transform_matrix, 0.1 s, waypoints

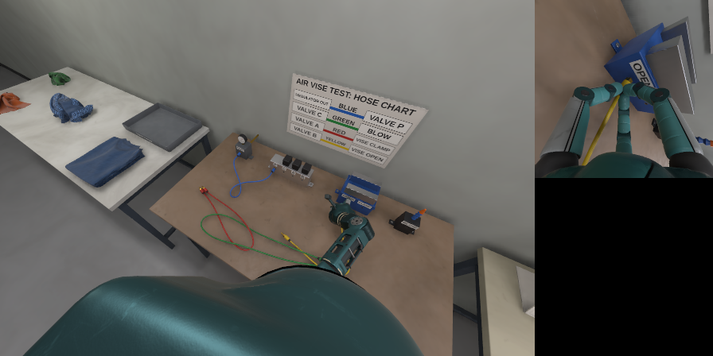R 630 -50 54, 82 -3 -56, 25 -88 41, 4, tips 0 -11 152, 6 4 150, -11 6 152. Base. Camera 88 37 817, 52 30 -80, 51 -86 0
matrix: 0.509 0.247 0.825 0.630 0.476 -0.879 -0.031 -0.050 0.717 0.409 -0.565 0.054; gripper: 0.004; thumb: 0.000 -0.011 0.152; index: 0.006 0.004 0.150; middle: -0.011 0.006 0.152
base: 0.000 0.000 0.000

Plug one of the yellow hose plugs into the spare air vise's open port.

matrix: 0.509 0.234 0.828 0.647 0.475 -0.879 -0.044 -0.051 0.718 0.415 -0.559 0.054; gripper: 0.000; thumb: 0.000 -0.007 0.151; index: 0.006 0.003 0.149; middle: -0.006 0.004 0.150
base: -0.001 0.000 -0.001
